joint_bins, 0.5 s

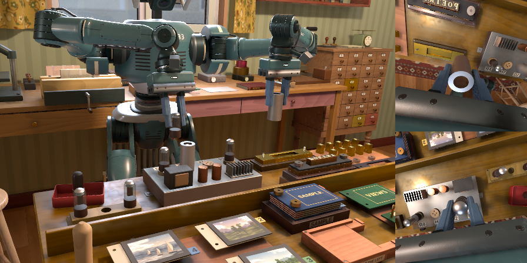R joints 105 22 -98 93 -94 77 -119, 530 -40 892, 34 6 -94, 18 -98 1, 25. L joints 100 56 -85 101 98 -101 57, 454 272 920, 0 0 -100, 17 -99 0, 39. Torso joints 253. Camera 1402 -241 1142, -92 27 -29, 27 96 4

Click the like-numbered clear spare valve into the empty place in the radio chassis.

125 77 130 123 123 133 174 39 128 128 128 128 128 128 128 71 128
